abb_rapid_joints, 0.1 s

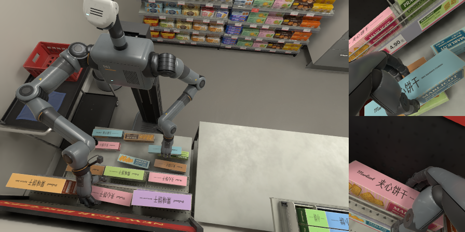R joints 83 43 -81 93 54 -54 86, 682 39 424, 4 29 -96, 100 2 5, 74, tips 17 2 124, 28 93 125, 6 93 125, -17 94 121. L joints -26 40 -24 126 5 -58 43, 373 258 134, -12 -6 -99, -99 -8 13, 45, tips 17 -15 123, 26 -77 124, 6 -76 124, -15 -76 121. Torso joints 776. Base. Camera 662 366 1254, -44 -7 -89, -18 98 1
T_ROB_R: MoveAbsJ [83.4,42.7,-81.3,93.4,53.8,-53.9,86.1], vmax, fine, tool0;
T_ROB_R: g_MoveTo 74.1;
T_ROB_R: Set_thumb [17.2,2.2,124.2];
T_ROB_R: Set_index [27.8,92.8,125.2];
T_ROB_R: Set_middle [5.6,92.8,124.7];
T_ROB_R: Set_ring [-16.9,94.4,120.8];
T_ROB_L: MoveAbsJ [-25.9,40.4,-23.9,125.6,5.3,-58.2,43.2], vmax, fine, tool0;
T_ROB_L: g_MoveTo 45.4;
T_ROB_L: Set_thumb [17.4,-14.7,123.5];
T_ROB_L: Set_index [26.3,-76.8,124.4];
T_ROB_L: Set_middle [5.6,-76.4,124.4];
T_ROB_L: Set_ring [-15.2,-76.4,120.5];
Set_torso [776.3];
Set_base [0.0,0.0,0.0];

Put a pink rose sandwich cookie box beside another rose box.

T_ROB_R: MoveAbsJ [85.1,42.2,-79.6,91.3,64.3,-56.2,79.2], vmax, fine, tool0;
T_ROB_R: g_MoveTo 76.6;
T_ROB_R: Set_thumb [17.2,-0.8,124.2];
T_ROB_R: Set_index [27.8,93.8,125.2];
T_ROB_R: Set_middle [5.6,93.9,124.7];
T_ROB_R: Set_ring [-17.3,94.4,120.9];
T_ROB_L: MoveAbsJ [-25.9,40.4,-23.9,125.7,5.3,-58.3,43.3], vmax, fine, tool0;
T_ROB_L: g_MoveTo 30.5;
T_ROB_L: Set_thumb [17.4,-30.7,121.5];
T_ROB_L: Set_index [26.3,-69.8,124.4];
T_ROB_L: Set_middle [5.6,-69.7,122.6];
T_ROB_L: Set_ring [-15.3,-74.8,120.3];
